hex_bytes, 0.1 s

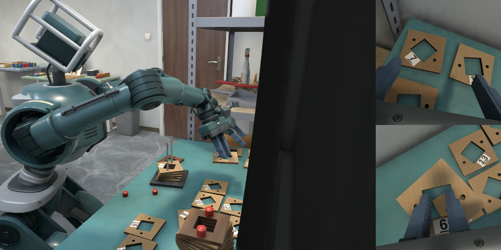R 131 373 825, 41 86 -30, -60 1 -80, 20. L 244 418 1084, 71 69 -14, -20 0 -98, 96. Base. Camera 1281, 0 31 95, 100 -1 0

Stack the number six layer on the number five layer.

79182B6EE85E80075EC377F279089B80981E80A1FE800800800
